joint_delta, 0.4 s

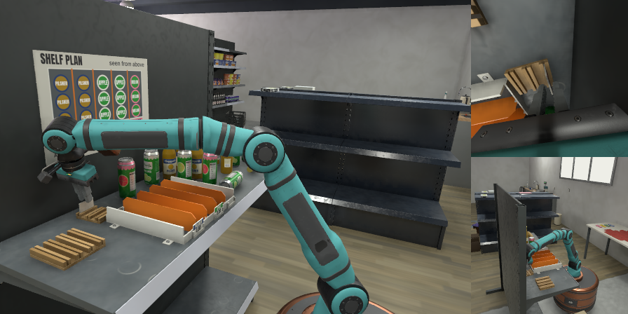R joints -27 27 64 -19 93 116, 850 327 61, 8 -32 -94, 100 3 8, 15. Base. Camera 98 1011 460, 34 -90 -26, -93 -36 4

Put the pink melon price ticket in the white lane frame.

R500500513500489504485 B500500500
